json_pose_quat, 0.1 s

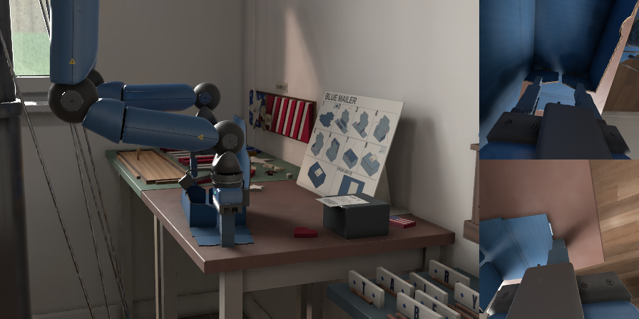R 345 -258 12, 0 -1 -100, -15 -99 1, 0. L 400 90 72, 1 0 -100, -99 16 -1, 61. Base. Camera -48 -1502 427, 31 93 -18, 95 -32 0
{"right": {"position": [0.345, -0.258, 0.012], "rotation": [0.004, 0.997, -0.075, 0.002], "gripper": 0.000}, "left": {"position": [0.400, 0.090, 0.072], "rotation": [0.005, -0.646, 0.763, -0.004], "gripper": 0.061}, "base": [0.000, 0.000, 0.000]}

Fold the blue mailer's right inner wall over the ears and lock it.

{"right": {"position": [0.348, -0.253, 0.015], "rotation": [-0.005, 0.997, -0.075, 0.000]}, "left": {"position": [0.399, 0.090, 0.060], "rotation": [-0.001, -0.646, 0.763, 0.001], "gripper": 0.063}, "base": [0.000, 0.000, 0.001]}
